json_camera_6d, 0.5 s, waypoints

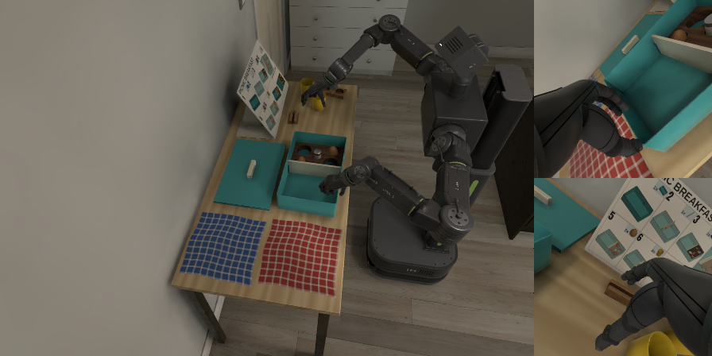R 214 -338 1677, 4 73 69, -97 -13 20, 81, tips 13 -9 104, 20 86 105, 5 88 106, -8 33 55, -18 33 50. L 242 50 1336, 8 63 77, 94 22 -27, 44, tips 13 -11 105, 20 -68 105, 6 -68 105, -9 -34 55, -18 -33 49. Base. Camera 1229, -7 -63 -77
{"right": {"position": [0.214, -0.338, 1.677], "rotation": [-0.238, 0.673, -0.700, -0.970, -0.135, 0.200], "gripper": 0.081, "thumb": [0.013, -0.009, 0.104], "index": [0.020, 0.086, 0.105], "middle": [0.005, 0.088, 0.106], "ring": [-0.008, 0.033, 0.055], "little": [-0.018, 0.033, 0.050]}, "left": {"position": [0.242, 0.050, 1.336], "rotation": [0.341, -0.745, 0.573, 0.937, 0.221, -0.271], "gripper": 0.044, "thumb": [0.013, -0.011, 0.105], "index": [0.020, -0.068, 0.105], "middle": [0.006, -0.068, 0.105], "ring": [-0.009, -0.034, 0.055], "little": [-0.018, -0.033, 0.049]}, "base": [0.000, 0.000, 0.000]}

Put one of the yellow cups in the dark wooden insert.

{"right": {"position": [0.251, -0.431, 1.756], "rotation": [0.097, 0.768, -0.633, -0.992, 0.124, -0.001], "gripper": 0.081, "thumb": [0.013, -0.009, 0.104], "index": [0.020, 0.088, 0.105], "middle": [0.005, 0.088, 0.106], "ring": [-0.008, 0.033, 0.055], "little": [-0.017, 0.033, 0.050]}, "left": {"position": [0.242, 0.050, 1.336], "rotation": [0.341, -0.745, 0.574, 0.937, 0.220, -0.271], "gripper": 0.044, "thumb": [0.013, -0.011, 0.105], "index": [0.020, -0.068, 0.105], "middle": [0.005, -0.068, 0.105], "ring": [-0.009, -0.034, 0.056], "little": [-0.018, -0.033, 0.049]}, "base": [0.000, 0.000, 0.000]}
